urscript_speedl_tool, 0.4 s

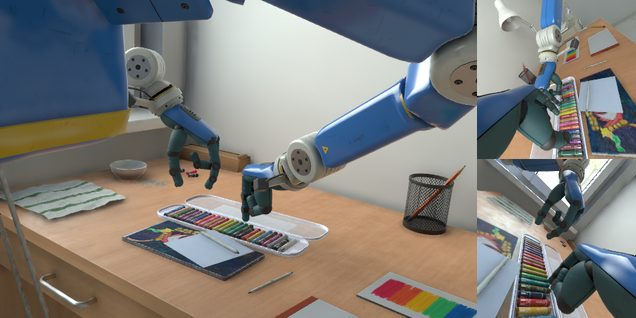R 37 333 899, -19 95 25, -42 -31 85, 0, tips 21 44 80, 18 48 124, 6 44 74. L -64 275 907, 0 100 -7, -99 1 11, 24, tips 15 -20 124, 16 -74 125, 6 -44 74. Camera 1110, 1 25 97, 100 -6 0

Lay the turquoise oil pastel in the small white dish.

speedl(in_tool([-0.001, -0.003, 0.014, 0.00, 0.05, 0.02]), a=5) # right
rq_move(255) # right
set_thumb([0.000, 0.000, 0.000]) # right
set_index([0.000, 0.000, 0.000]) # right
set_middle([0.000, 0.000, 0.000]) # right
speedl(in_tool([0.037, -0.080, 0.025, -0.05, 0.00, 0.54]), a=5) # left
rq_move(190) # left
set_thumb([0.000, 0.000, 0.000]) # left
set_index([0.000, 0.000, 0.000]) # left
set_middle([0.000, 0.000, 0.000]) # left
